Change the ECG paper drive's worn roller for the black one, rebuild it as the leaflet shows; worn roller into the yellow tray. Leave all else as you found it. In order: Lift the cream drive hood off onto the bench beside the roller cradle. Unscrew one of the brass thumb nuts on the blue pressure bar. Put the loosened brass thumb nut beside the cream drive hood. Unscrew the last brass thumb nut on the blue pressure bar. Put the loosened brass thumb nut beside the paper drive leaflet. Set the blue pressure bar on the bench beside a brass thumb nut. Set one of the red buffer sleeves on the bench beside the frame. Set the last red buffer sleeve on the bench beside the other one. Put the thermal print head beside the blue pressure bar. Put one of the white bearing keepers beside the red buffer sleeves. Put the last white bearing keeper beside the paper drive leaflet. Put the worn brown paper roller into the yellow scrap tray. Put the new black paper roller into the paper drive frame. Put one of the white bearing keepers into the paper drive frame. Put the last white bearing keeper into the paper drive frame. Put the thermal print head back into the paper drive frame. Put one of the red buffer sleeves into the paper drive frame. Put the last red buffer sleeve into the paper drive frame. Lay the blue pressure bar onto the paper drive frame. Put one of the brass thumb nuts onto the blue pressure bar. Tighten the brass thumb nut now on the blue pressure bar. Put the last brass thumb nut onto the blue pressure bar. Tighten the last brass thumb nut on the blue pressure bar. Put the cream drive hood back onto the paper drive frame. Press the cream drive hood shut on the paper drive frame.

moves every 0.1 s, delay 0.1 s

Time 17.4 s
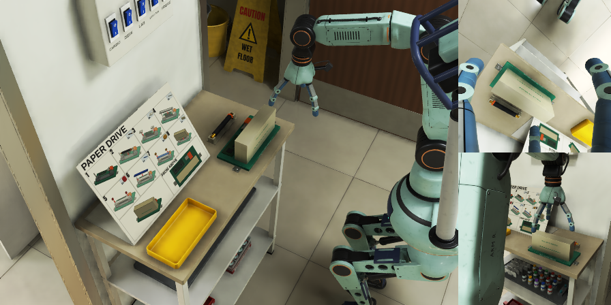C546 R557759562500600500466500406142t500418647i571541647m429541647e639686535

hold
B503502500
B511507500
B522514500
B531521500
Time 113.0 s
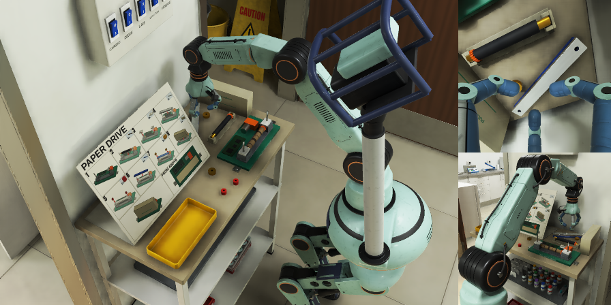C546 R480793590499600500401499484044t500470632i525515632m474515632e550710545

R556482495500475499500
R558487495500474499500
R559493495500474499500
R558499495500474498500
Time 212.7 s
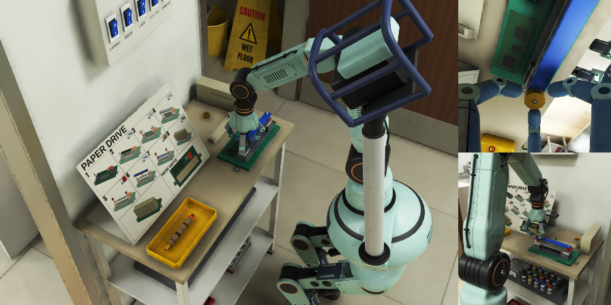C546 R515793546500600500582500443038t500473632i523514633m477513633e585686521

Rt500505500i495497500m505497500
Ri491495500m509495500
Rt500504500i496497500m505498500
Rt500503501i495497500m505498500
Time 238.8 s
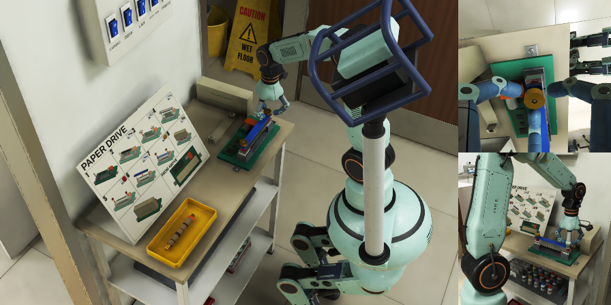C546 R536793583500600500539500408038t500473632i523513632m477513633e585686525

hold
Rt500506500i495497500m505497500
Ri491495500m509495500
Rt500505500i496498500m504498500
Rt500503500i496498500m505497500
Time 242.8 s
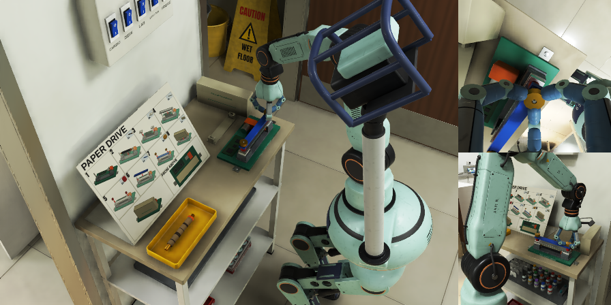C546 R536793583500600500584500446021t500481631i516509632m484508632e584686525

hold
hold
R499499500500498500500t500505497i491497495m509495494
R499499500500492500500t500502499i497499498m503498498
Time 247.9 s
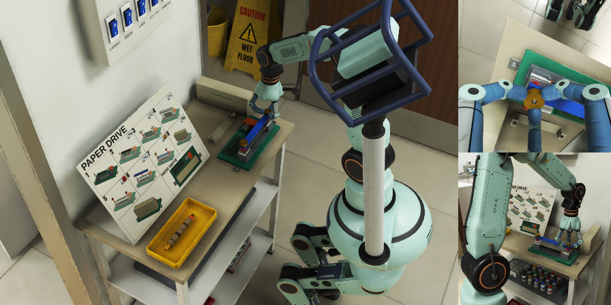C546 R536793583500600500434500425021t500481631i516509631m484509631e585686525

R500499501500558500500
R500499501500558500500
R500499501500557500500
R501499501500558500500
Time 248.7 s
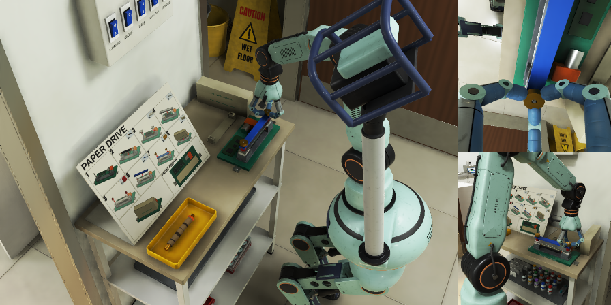C546 R536793583500600500439500579021t500481631i516508631m484509631e584687525

R501499500500558500500
R501499500500558500500
R501499500500557500500
R501499500500557500500
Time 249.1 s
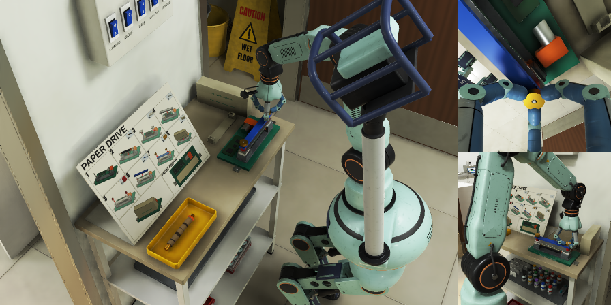C546 R536793583500600500523500597021t500481631i516508631m484509631e584687525

R501499500500557500500
R500499499501556500500
R500499499501557500500
R500499499500558500500
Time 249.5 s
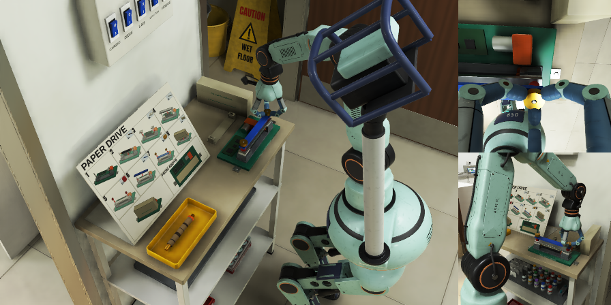C546 R536793583500600500590500545021t500481631i516509631m484509631e584687525

R500499499500557500500
R500499500501558500500m508494494
R500499500501555500500
R500499500500533500500
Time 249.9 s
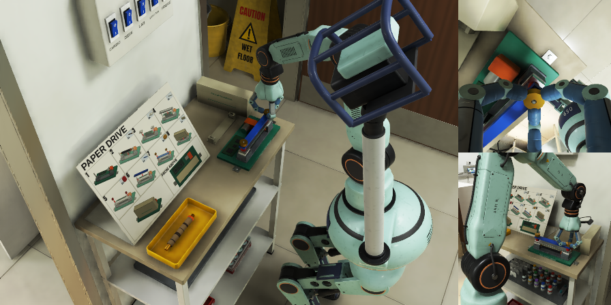C546 R537793583500600500592500460021t500481631i515509631m484509631e584687525

hold
Rt500504499i491497495m507495496
R499499500500500500500t500502499i493498496m505496497
hold
Rt500502499i494498497m504497498
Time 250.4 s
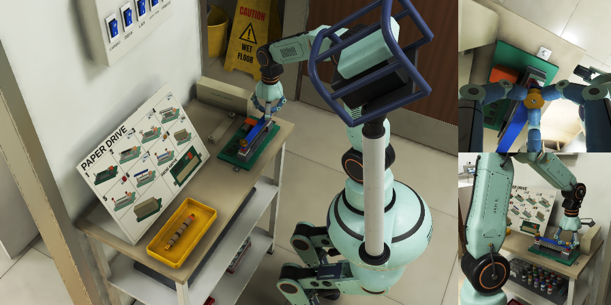C546 R536793583500600500582500443021t500481631i515509632m484509631e584686525

R499500500500498500500t500501500i498499499m502499499
R499500500500493500500t500499500i501500500m499500500
R500500500500477500500t500497500i503501500m498501500
R500500500500461500500t500495500i504502500m496502500
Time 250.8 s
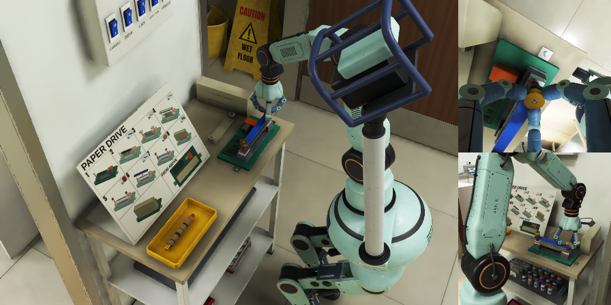C546 R536793583500600500587500451024t500480632i517510632m482509632e584686525

R500500500500451500500t500494500i506503500m495504500
R500500500500448500500
R500500500500448500500
R500500500500448500500t500500501
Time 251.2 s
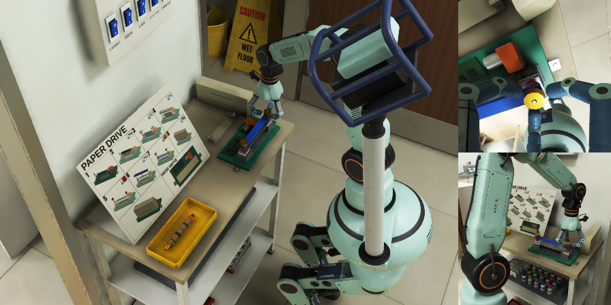C546 R536793583500600500598500522036t500473632i522512632m478513632e584686525

R500500500500447500500
R500500500500447500500
R500500500500448500500
R500500500500448500500m500500501
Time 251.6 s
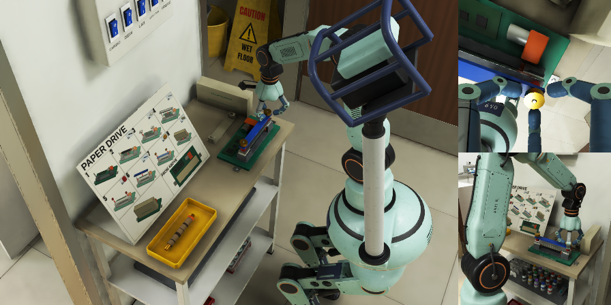C546 R536793583500600500552500585037t500474633i523513632m477513632e584687525

R500500500500447500500
R500500500500447500500
R500500500500448500500
R500500500500448500500
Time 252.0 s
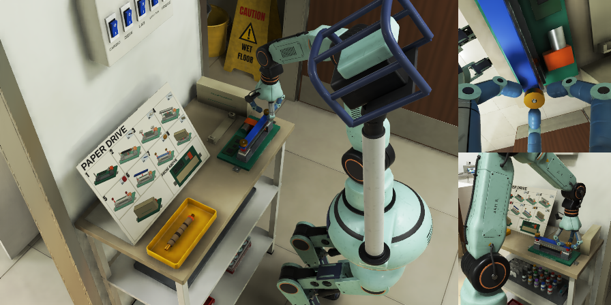C546 R536793583500600500473500596037t500474633i523513632m477513633e585686525

R500500500500448500500
R500500500500448500500
R500500500500448500500
R500500500500448499500
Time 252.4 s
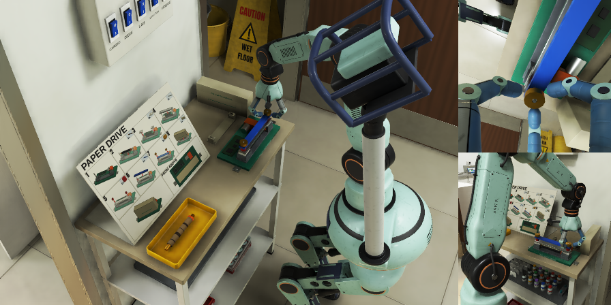C546 R536793583499600500413499549037t500474633i523513632m477513633e585686525

R500500500500447499500
R500501500500451500500
R500500500500470500500
R500500500500490500500
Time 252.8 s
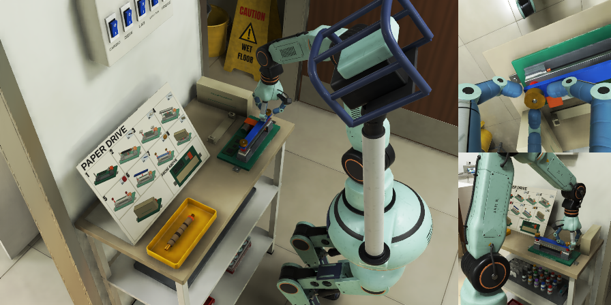C546 R536793583500600500403500478037t500474633i523513632m477513633e584687525

hold
hold
Rt500505500i495498501m505497500
Ri491495501
Rt500504500i496498500m505497500
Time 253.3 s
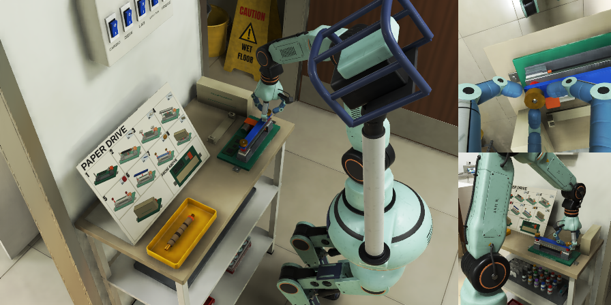C546 R536793583500600500403500474035t500475633i522512633m478513633e584687525

Rt500503500i495497500m505497500
Rt500503500i499500499
Rt500503499
Rt500501498i495497497m504498497
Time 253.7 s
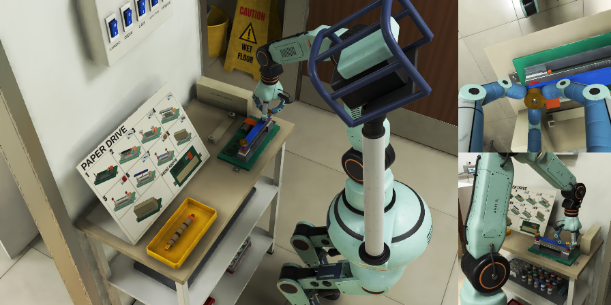C546 R536793583500600500403500474023t500480633i517510633m484509634e584687525

Rt500505496i489493493m510494493
R500500500500504500500t500507495i487492491m512493491
R500499500500523500500
R501499500500542500500i488495492
R501498500500551500500t500507496i486495492m512493492
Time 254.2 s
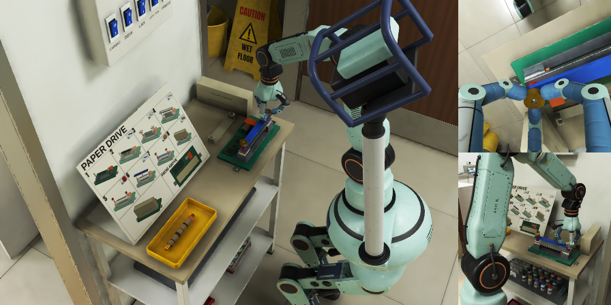C546 R536793583500600500400500497021t500481632i516508632m485509632e584687525

R500498499500554500500t500508495i485494490m513492490
R500498499500554500500t500509495i484493489m515491489
R501498500500553500500
R501498500500554500500
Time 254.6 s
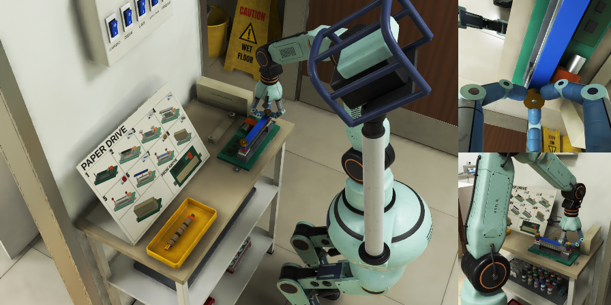C546 R536793583500600500429500571020t500481631i516508632m485509632e584687525

R500498499501554500500i484493489
R500498499501555500500
R501498499500554501500
R500498499500553501500
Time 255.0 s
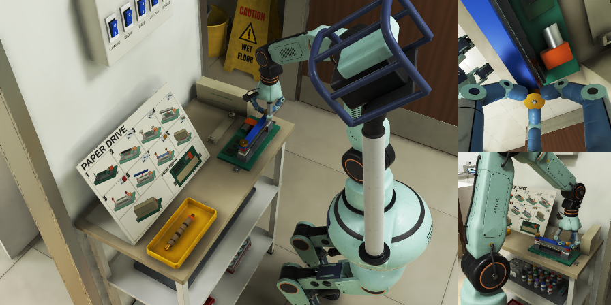C546 R536793583500600500505500600020t500481632i516508632m485509632e584687525

R500498499500553500500
R500498499500554500500
R500498499500554500500
R500498499500553500500
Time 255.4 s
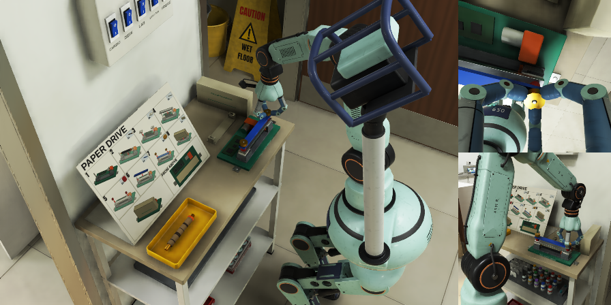C546 R536793583500600500575500566020t500482632i516507632m485509632e584687525

R500498499501551500500i483494488m514490488
R500498499501532500500
R500498499500511500500
Ri482496489m514489489
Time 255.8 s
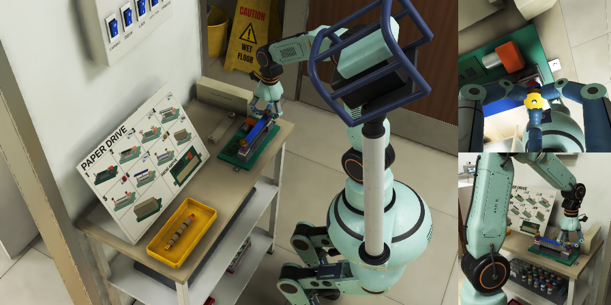C546 R536793583500600500599500513020t500481632i516507632m486509632e584686525

hold
R500498499500503500500
R500498499500519500500
R500498499500536500500
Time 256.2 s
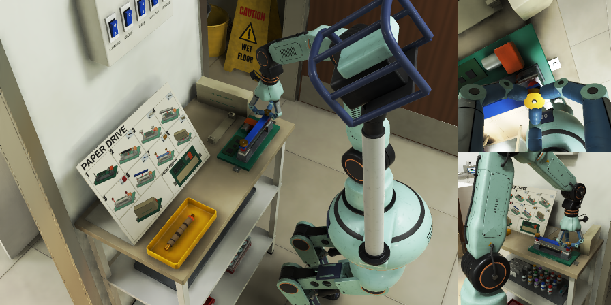C546 R536793583500600500600500506020t500481632i516507632m486509632e584687525

R500498500500544500500
R499498500501542500500
R499498499501526500500i481498488m513488488
R500498499500510500500
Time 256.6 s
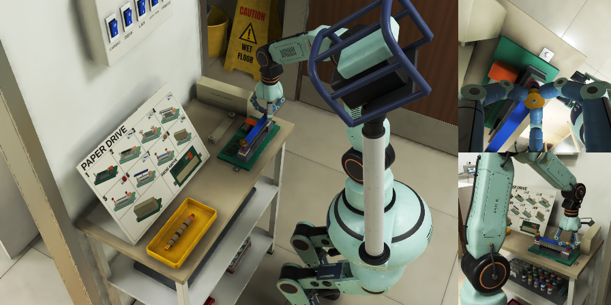C546 R536793583500600500586500449020t500482631i517506632m486511632e584687525

Ri480499488m512486488
hold
Rt500506496i486496491m510489491
Rt500502499i494500498m504496498
R499497499t500499500i501501500m499501500
Rt500497500i502502500m497502500
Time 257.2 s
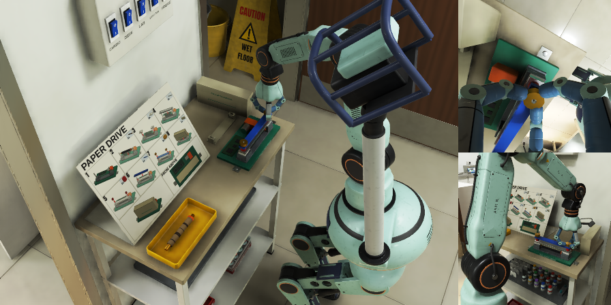C546 R537793583500600500584500446021t500481632i517505633m486511633e584686525

R500497500t500495499i503503499m496502499
R500490500t500487502i513511502m484507503
R499482501500496500500t500484510i524518513m475512514
R495477504500483500500t500473514i524517513m474512513
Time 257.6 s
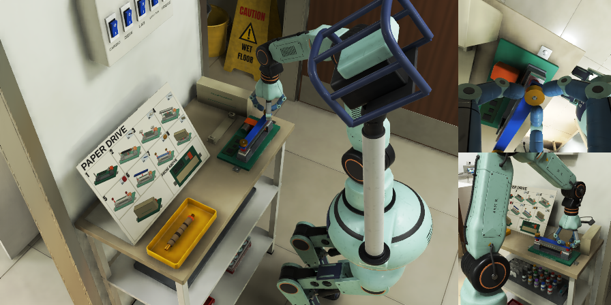C546 R536791583500600500584500446035t500474632i523510634m480514633e585686524

R491476507500469500500t500479511i515510508
R488481509500459500500i505504502
R486487511500453500500
R486493511500451500500
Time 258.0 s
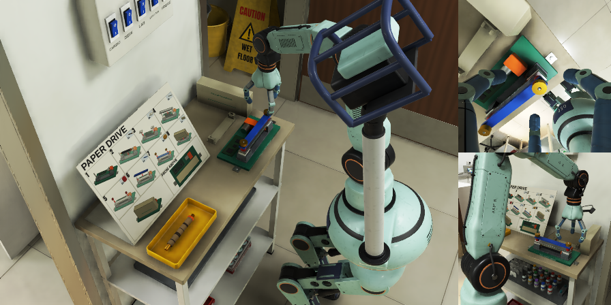C546 R533781585500600501599500486089t500448647i546526646m455526646e586686524

R486496511500451500500
R486496510500451500500
R485497511500450500500
R486499511500451500500
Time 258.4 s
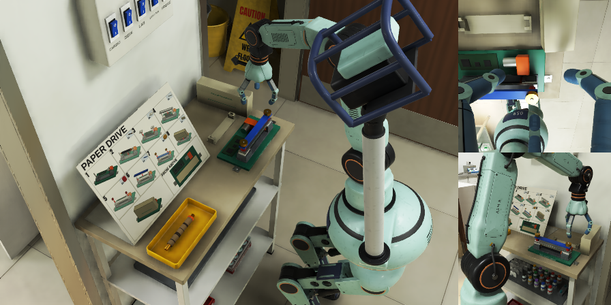C546 R527778590500600501582500557090t500447647i546526647m455526646e581688529

R486500511500451500500
R486500511500450500500
R486500511500451500500
R486501511500451500500
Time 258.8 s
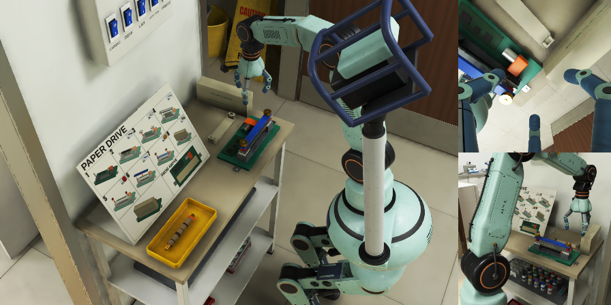C546 R520778595500600500520500598090t500447647i546526647m455526646e577691534

R486501511500450500500
R486502510500451500500
R486502510500452500500
R485502511500451500500
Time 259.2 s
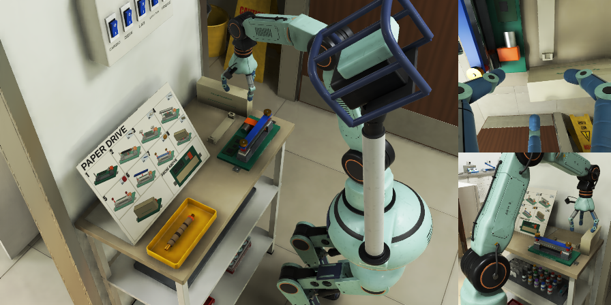C546 R514778600500600500447500585090t500447647i546526647m454526646e572694539

R486502511500451500500
R486503510500451500500
R486503510500451501500
R486502511500451501500
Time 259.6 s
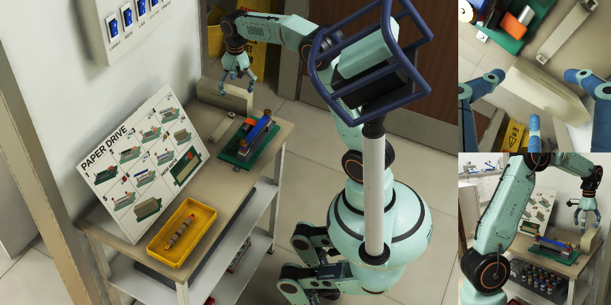C546 R508779605500600500403500525090t500447647i546526647m454526646e567698544

R486503511500451500500
R486503511500451500500
R486502511500452500500
R488502510500457500500
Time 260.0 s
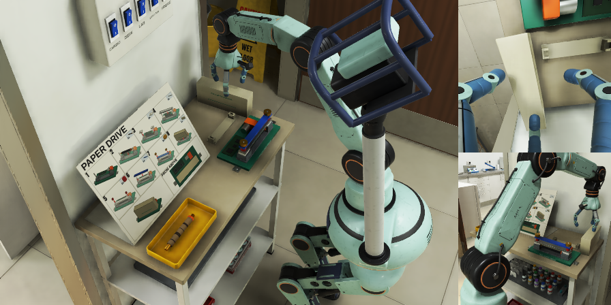C546 R502780610500600500412500452090t500447647i546526647m454526646e562703549

R489502508500464500500
R493500505501474500500
R496499503501485501500
hold
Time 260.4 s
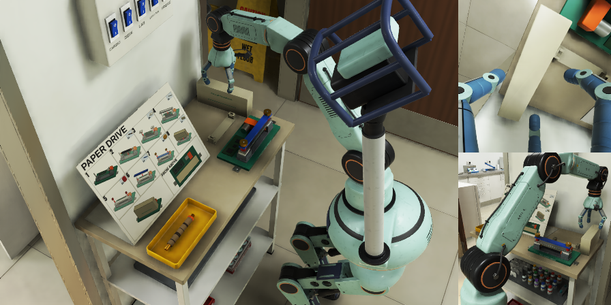C546 R497781613501600500450500413090t500447647i546526647m454526646e558708553

R500500501500499500500
R500500500
hold
R500502500
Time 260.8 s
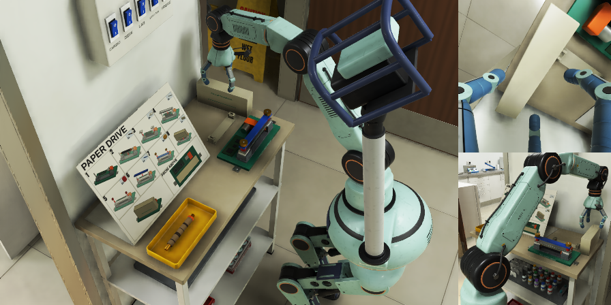C546 R497781614500600500455500411090t500447647i546526647m454526646e558708553

R502510501
R503520501
R502525501
R501527500
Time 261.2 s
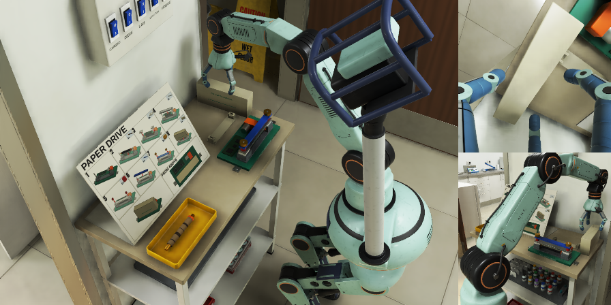C546 R497785614500600500455500411090t500447647i546526647m454526646e558708553

R500521500
R500514500
R500507500
hold
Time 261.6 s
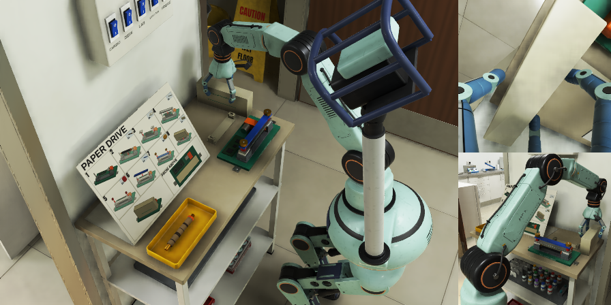C546 R498795614500600500455500411090t500447647i546526647m454526646e557710554

hold
hold
Rt500511497i490494496m511494496
Rt500512497
Rt500512494i489494493m511494493
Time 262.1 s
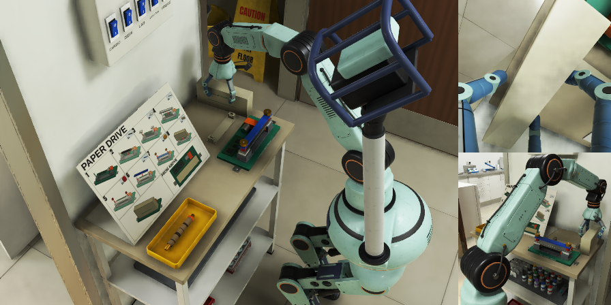C546 R497795614500600500455500411077t500453645i540523645m460523644e557710554

Rt500511492i488493489m511493489
Rt500509495i497499500m502498500
Rt500506502i497497503m503497503
Rt500508502i495494502m506494502
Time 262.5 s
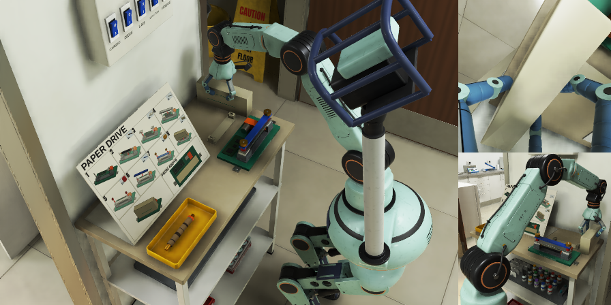C546 R497795614500600500455500411061t500460640i532521640m468520639e557710554

Rt500508501i492491499m508492499
R500496499t500511495i492492495m508492495
R500487499t500512495
R502475495500504500500i495493496m505494496
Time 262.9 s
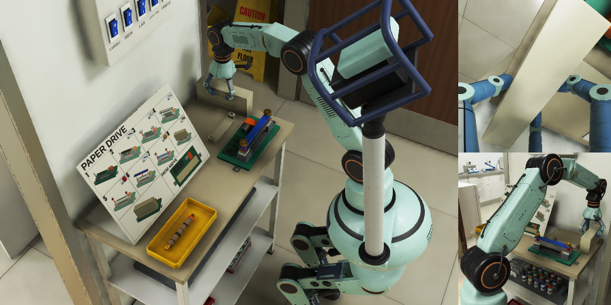C546 R498794614500600500455500411056t500459643i528518640m472518640e557710554

R507462488500512500500i497493498m504494498
R513455478500522500500i494494497m506494497
R518458467500532500500
R522463458500540500500
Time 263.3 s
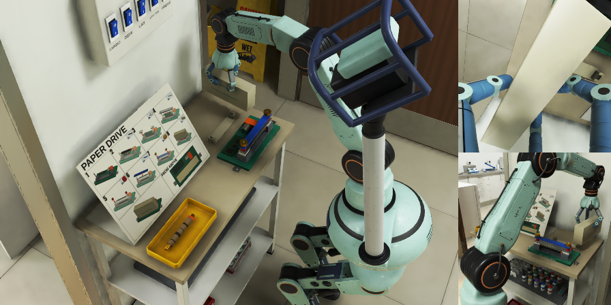C546 R502777607500600501434500425056t500459642i528518639m472518639e562703548

R525470453499545500500
R528477449499549500500
R528484448499550499500
R528491449499549499500
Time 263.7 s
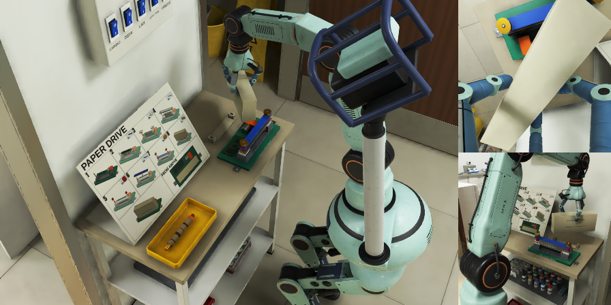C546 R513766585499600501401499485055t500459642i527518639m473518639e576690531

R526500452499546500500
R521508462499537500500
R513513477499522499500
R505513490499510499500
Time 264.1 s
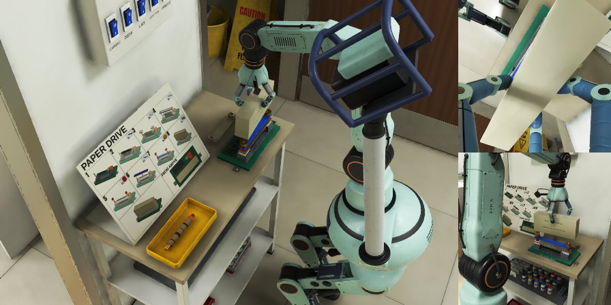C546 R522767567499600501410499544055t500459642i527518639m473518639e591684518

R501507496499504500500
R501502499
hold
hold
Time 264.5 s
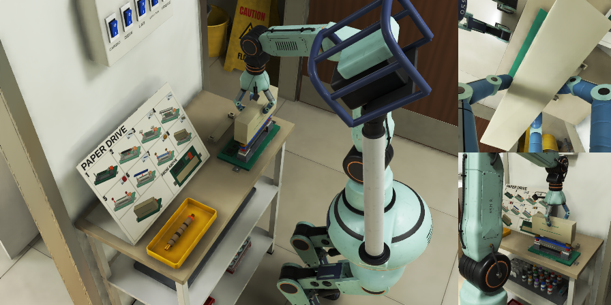C546 R523769566499600500413499550055t500459642i527518639m473518639e592684517

hold
R500501500500500499500
R499502500499500498500
R499503500
R499505501499499499500
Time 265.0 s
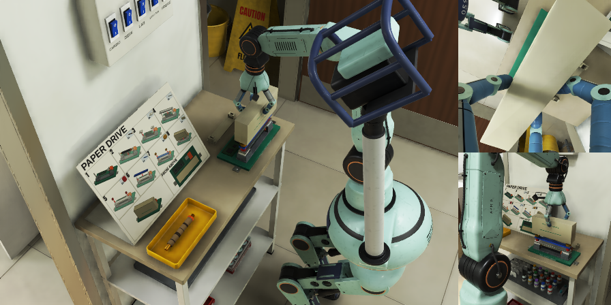C546 R523770565501600500413501550055t500459642i527518639m473518639e591684518

R500506500
R500508500500500500500
R500514500
R501520500
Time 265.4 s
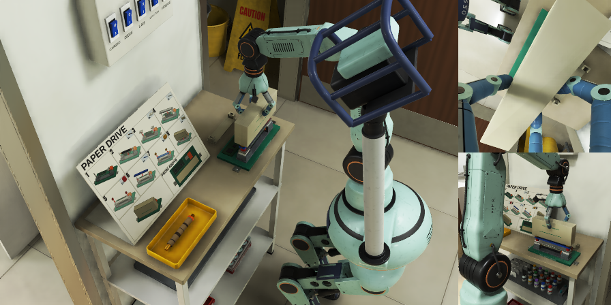C546 R523773566502600499413502549055t500459642i527518639m473518639e590685519

R500524500
R500525500
R500524500
R501521500
